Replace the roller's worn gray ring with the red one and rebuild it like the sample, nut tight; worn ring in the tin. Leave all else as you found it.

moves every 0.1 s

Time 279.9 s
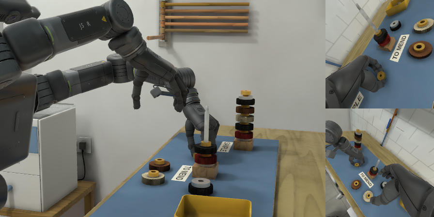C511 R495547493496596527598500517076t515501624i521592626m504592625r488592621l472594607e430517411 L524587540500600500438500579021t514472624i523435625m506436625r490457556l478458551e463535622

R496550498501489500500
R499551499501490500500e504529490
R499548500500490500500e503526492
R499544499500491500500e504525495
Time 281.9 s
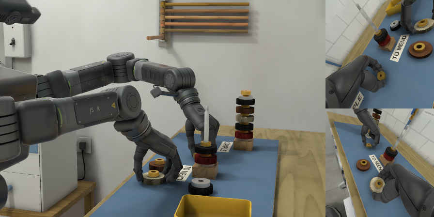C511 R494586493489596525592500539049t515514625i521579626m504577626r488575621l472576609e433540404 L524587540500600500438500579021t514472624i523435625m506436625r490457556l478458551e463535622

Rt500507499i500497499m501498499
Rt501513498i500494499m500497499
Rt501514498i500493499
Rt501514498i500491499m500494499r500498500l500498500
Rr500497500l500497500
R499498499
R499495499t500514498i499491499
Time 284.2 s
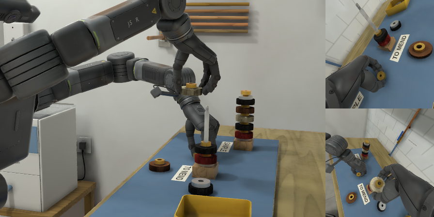C511 R517536503488596525592501540047t515516624i521578625m504577625r488571621l472573609e443518432 L524587540500600500438500579021t514472624i523436625m506436625r490457556l478458551e463534622

R532508512
R520514507t502515498
R509512502
R502506500e500501500 Le502501500
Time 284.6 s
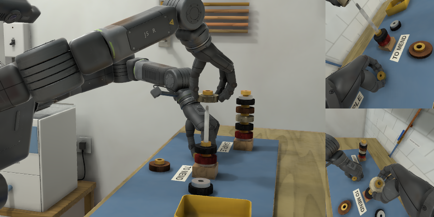C511 R525541506488596525592501539047t516516624i521578625m504577625r488571621l472573609e448521442 L524587540500600500438500579021t514472624i523436625m506436625r490457556l478458551e463534622

R499502500
hold
hold
hold
R498503498
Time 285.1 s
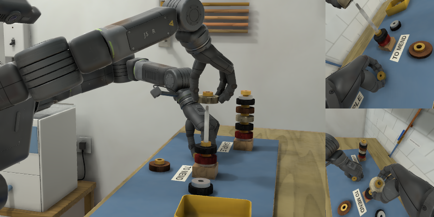C511 R525541506489596525592500539047t516516624i521578625m504577625r488571621l472573609e448520442 L524587540500600500438500579021t514472624i523436625m506436625r490457556l478458551e463535622

R498507498
R499510498 Lt503485496
R499512499
R499513499
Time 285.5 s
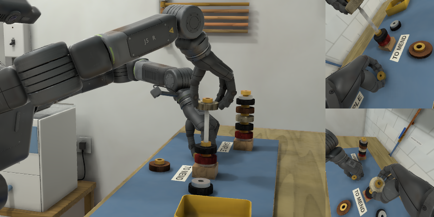C511 R525545506489596525592500539047t516516624i521578625m504577625r488571621l472573609e448523439 L524587540500600500438500579021t513472624i523436625m506436625r490457556l478458551e463535622

R498513499
R498515499
R499518499
R499525499
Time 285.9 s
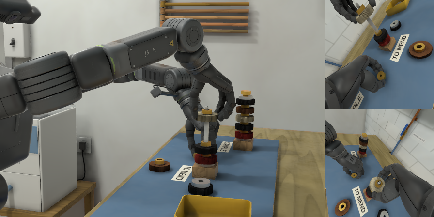C511 R525553506489596525592500539047t516516624i521578625m504577625r488571621l472573609e448527437 L524587540500600500438500579021t514472624i523436625m506436625r490457556l478458551e463535622

R499530500t500514497e501512493
R499526499e500509494
R498517499e501509496
R498509499
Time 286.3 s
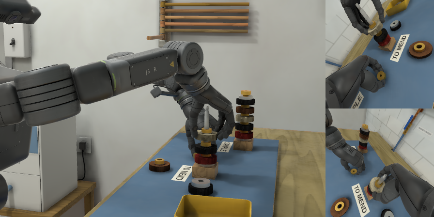C511 R525564506489596525592500539047t515516624i521578625m504577625r488571621l472573609e449531434 L524587540500600500438500579021t514472624i523436625m506436625r490457556l478458551e463535622

R499503500
hold
hold
hold
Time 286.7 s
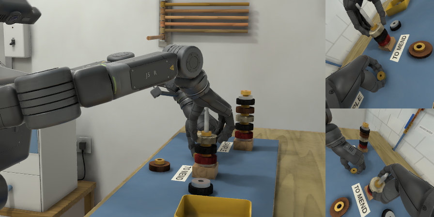C511 R525565506489596525592500539047t515516624i521578625m504577625r488571621l472573609e449532433 L524587540500600500438500579021t514472624i523436625m506436625r490457556l478458551e463535622

Rt500507500i500496500m500497500
R499498499t500499500i500499500m500499500 Lt504485496
R499496499i500501500m500501500r500501500l500501500
R498493499t500499500i500502500m500502500r500502500l500502500
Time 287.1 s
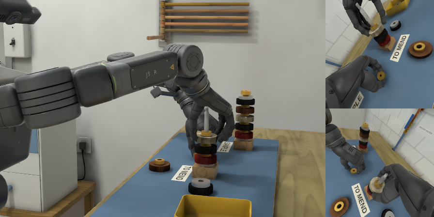C511 R525564506489596525592501539050t515514624i521580625m504578625r488571621l472573609e449532434 L524587540500600500438500579021t514472624i523436625m506436625r490457556l478458551e463535622

R498483500t500499500i500503500m500503500r500503500l500503500
R499473499t500498500i500503500m500503500r500504500l500504500
R499464499t500492500i500508500m500508500r500513500l500513500
R498458499t500488500i500511500m500512500r500518500l500518498
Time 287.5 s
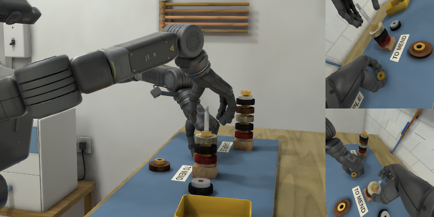C511 R525552506489596525592500539062t515509624i521586625m504585626r488581622l472584610e449527436 L524587540500600500438500579021t514472624i523436625m506436625r490457556l478458551e463535622

R497456500i500508500r500515500e496477514
R494459501
R480468507499499499500l501501500
R465480513497496498500l501500500
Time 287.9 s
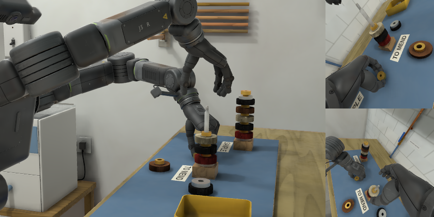C511 R520537508489597524591500541076t515501624i521592625m504592625r488592622l472594607e446518440 L524587540500600500438500579021t514472624i523436625m506436625r490457556l478458551e463535622

R455490516496495497500
R453500517496495498500e489491483
R458515516496494498500e492496485
R464528513496493498500e496502487
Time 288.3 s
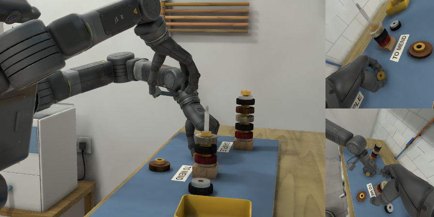C511 R501540516492598517587499548076t515501624i521592625m504592625r488592622l473593608e442514433 L524587540500600500438500579021t514472624i523435625m506436625r490457556l478458551e463535622

R477540508496493498500e501510490
R489547503496494498500
R496551501496494498500
R499550500497494498500
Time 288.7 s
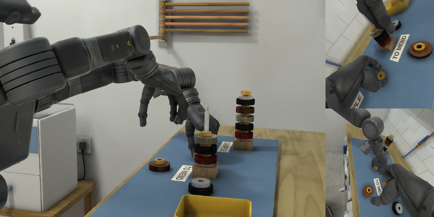C511 R497561517494599510583500556076t515501624i521592625m504592625r488592622l473594608e443520428 L524587540500600500438500579021t514472624i523436625m506436625r490457556l478458551e463535622

R499549500497495498500e507520498
R498544500497496498500e505517498
R498528500498497499500e504512500
R499514499
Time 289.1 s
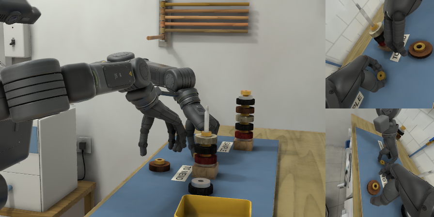C511 R497577517495600506579500561076t515501624i521592625m504592625r488592622l473594608e445528427 L524587540500600500438500579021t514472624i523436625m506436625r490457556l478458551e463535622

R500504499
R499502499500500499500
hold
hold
R499499500
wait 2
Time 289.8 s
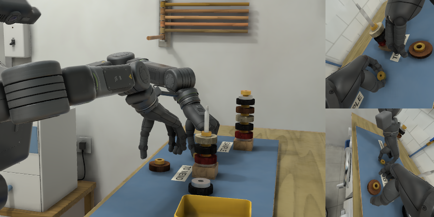C511 R497579517496600506579500561076t515501624i521592625m504592625r488592622l473594608e446529427 L524587540500600500438500579021t514472624i523436625m506436625r490457556l478458551e463535622

hold
R499507498500499500500t500507500i500495500m500495500r500494500l500490502
R500515498t500513500i500489500m500489500r500489500l500485502
R500517498t500513500i500488500m500488500r500488500l500485501
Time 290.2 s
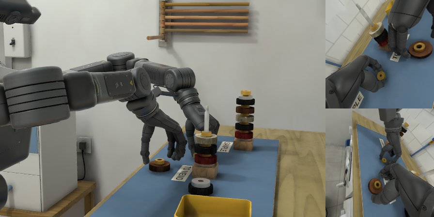C511 R497583517496600506579500562060t515510624i521584625m504585626r488584622l473581610e446531427 L524587540500600500438500579021t514472624i523436625m506436625r490457556l478458551e463535622

R499514499t500512500i500488500m500488500r500488500l500495500
R499509500t500501500i500499500m500499500r500495500
R499504500t500504500i500498500m500500499r500497500l500501500 Lt502485496
Rt501510499i500496499m501500499
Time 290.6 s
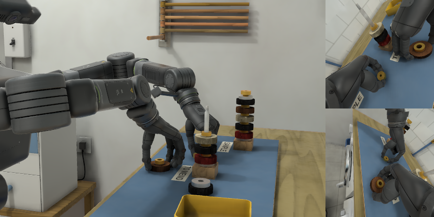C511 R497587517496600506579500562050t515515624i521579626m504580625r488576622l473579609e447533427 L524587540500600500438500579021t514472624i523436625m506436625r490457556l478458551e463535622

Rt501513498i500494499m501497499
R499499499i499494499
Rt500513498i499490499m500494499r500497500l500497500
R499497499
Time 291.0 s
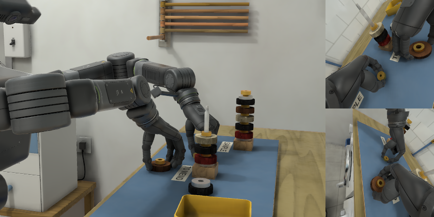C511 R497587517496600506579500562047t515517624i521579625m504579625r488575622l473577609e447533427 L524587540500600500438500579021t514472624i523436625m506436625r490457556l478458551e463535622

R499494499l500497500
R499483499
R499471500e497484503
R499461500e496480504
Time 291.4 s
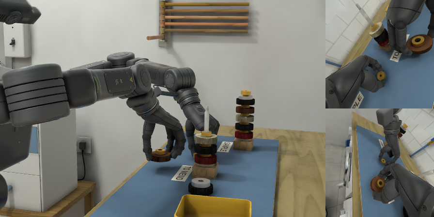C511 R497578517496600506579500562047t515517624i521579625m504579625r488573622l473575609e446530427 L524587540500600500438500579021t514472624i523436625m506436625r490457556l478458551e463535622

R499455500e495479504
R499454499
R499454499
R499454499
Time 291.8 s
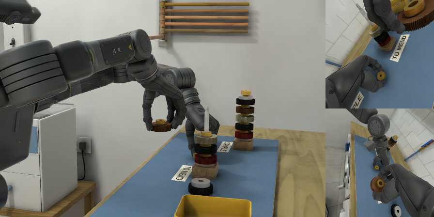C511 R497558517496600506579500562047t515517624i521579625m504579625r488573622l473575609e444521429 L524587540500600500438500579021t514472624i523436625m506436625r490457556l478458551e463535622

R500453499
R504455498e496481512
R512458495
R526466489
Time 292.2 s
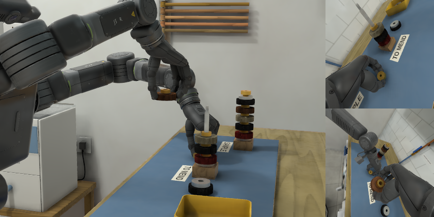C511 R501540515496600506579500562047t515517624i521579625m504579625r488573622l473575609e442514434 L524587540500600500438500579021t514472624i523435625m506436625r490457556l478458551e463535622

R539478484
R547488481
R547497482
R535508486
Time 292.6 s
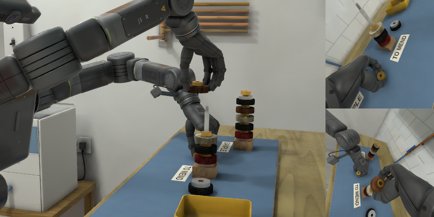C511 R521536508495600506579500562047t515517624i521579625m504579625r488573622l473575609e447516445 L524587540500600500438500579021t514472624i523436625m506436625r490457556l478458551e463535622

R522516490
R510513494e503505503
R502506497
R499500499
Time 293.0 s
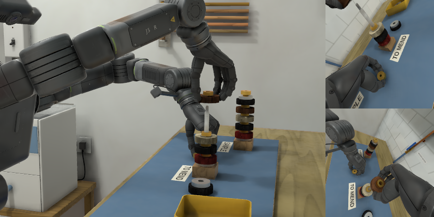C511 R525541506496600506579500562047t515517624i521579625m504579625r488573622l473575609e448519447 L524587540500600500438500579021t514472624i523436625m506436625r490457556l478458551e463535622

hold
hold
R497503499
R497507499
R498511499
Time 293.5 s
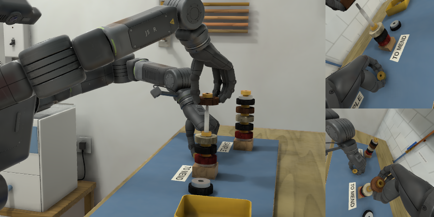C511 R525543506496600506579500562047t515517624i521579625m504579625r488573622l473575609e448520445 L524587540500600500438500579021t514472624i523436625m506436625r490457556l478458551e463535622

R498513499
R498513499
R499514499
R499517499
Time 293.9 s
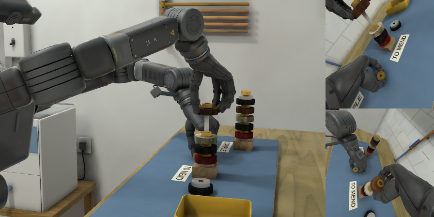C511 R525549506496600506579500562047t515517624i521579625m504579625r488573622l473575609e449523442 L524587540500600500438500579021t514472624i523436625m506436625r490457556l478458551e463535622

R498520499
R498520500
R499517499
R499510499t502513498i500491499
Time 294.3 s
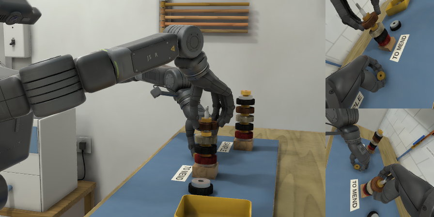C511 R525558506496600506579500562047t515517624i521579625m504579625r488573622l473575609e450528439 L524587540500600500438500579021t514472624i523436625m506436625r490457556l478458551e463535622

R499504499
hold
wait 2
R498498500t500507500i500496500m500498500
Rt499500500i500499500m500499500
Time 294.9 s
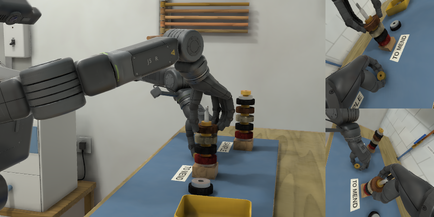C511 R525559506496600506579500562048t516516624i522579625m504579625r488573622l473575609e450529439 L524587540500600500438500579021t514472624i523436625m506436625r490457556l478458551e463535622

R499496499t500499500i500501500m500501500r500501500l500501500
R499493499t500499500i500502500m500502500r500502500l500502500
R498483499t500499500i500502500m500503500r500503500l500503500e498488506
R498472499t500498500i500503500m500503500r500504500l500504500e498485510
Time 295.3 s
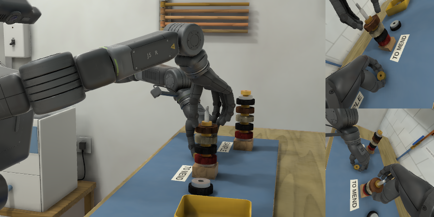C511 R525554506496600506579500562052t516514624i522581625m504582625r488576622l473577609e449526440 L524587540500600500438500579021t514472624i523436625m506436625r490457556l478458551e463535622

R499461500t500491500i500508500m500508500r500513500l500512500e499483517
R499459498500501500500t500487500i500511500m500511500r500516500l500514499e498481519
R496461487500503500500i499508500m500508500r500513500
R493469473500506500500l500505498
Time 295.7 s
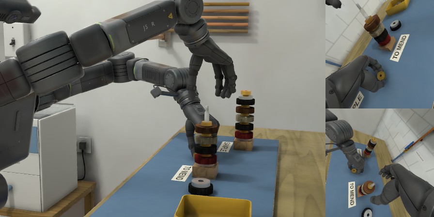C511 R524538503496600506581500559075t515502625i521592626m504592625r488592622l472591608e447518444 L524587540500600500438500579021t514472624i523436625m506436625r490457556l478458551e463534622

R492483458500509500500l500503499
R491497450500510500500
R491513451500513500500e484503456
R492526459500514500500
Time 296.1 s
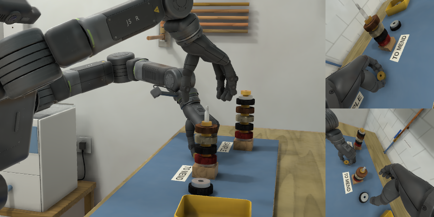C511 R521540483497600506590500544076t515501624i521592626m504592625r488593622l472594608e441517428 L524587540500600500438500579021t514472624i523436625m506436625r490457556l478458551e463535622

R494539474500513500500
R497547489500512500500
R498552496500512501500e498514487
R499552499500512500500
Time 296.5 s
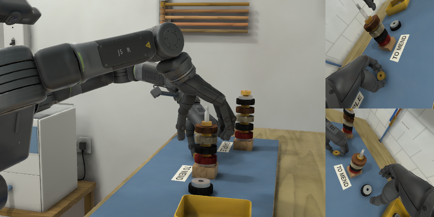C511 R520561478498600507597500526076t515501624i521592626m504592625r488593622l472594607e438523417 L524587540500600500438500579021t514472624i523436625m506436625r490457556l478458551e463535622

R499551499500511500500
R498546499500509500500
R498531500500506500500
R499513500500503500500
